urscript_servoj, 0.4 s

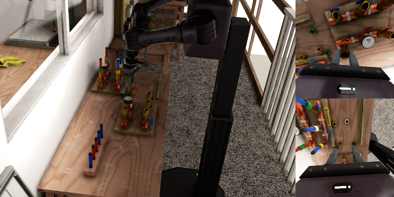R joints 78 73 -96 116 -76 -11 41, 380 -319 256, 0 0 -100, -100 -1 0, 46. L joints 74 -6 -105 71 -72 -11 147, 405 -92 172, 0 0 -100, 33 94 0, 25. Torso joints 934. Base. Camera 188 1592 1097, 6 -86 -51, -99 -10 6
servoj([1.3656, 1.2732, -1.6756, 2.0159, -1.3209, -0.1853, 0.7173]) # right
rq_move(148) # right
servoj([1.2846, -0.0983, -1.8380, 1.2358, -1.2509, -0.1915, 2.5714]) # left
rq_move(196) # left
set_torso([0.934])
set_base([0.000, 0.000, 0.0000])

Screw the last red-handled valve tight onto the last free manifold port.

servoj([1.2537, -0.1107, -1.8588, 1.1951, -1.2204, -0.2018, 2.5453]) # left
rq_move(255) # left
